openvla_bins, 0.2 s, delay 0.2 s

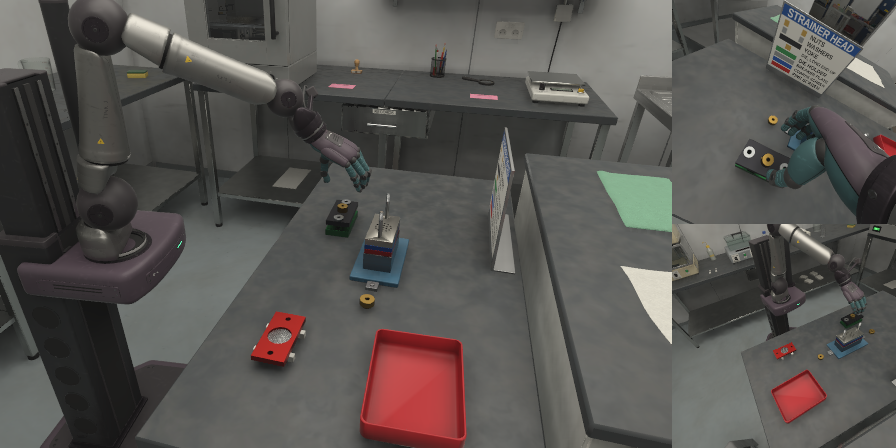R 18 -104 1101, 4 73 68, 98 11 -18, 66, tips 15 7 124, 21 88 126, 4 88 126, -13 88 121, -27 90 109. Base. Camera 573, 1 -87 -49

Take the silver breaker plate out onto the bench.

145 139 98 114 126 131 177 128 128 128 128 128 128 128 128 128 128 128 128 128 128 128 128 128 128
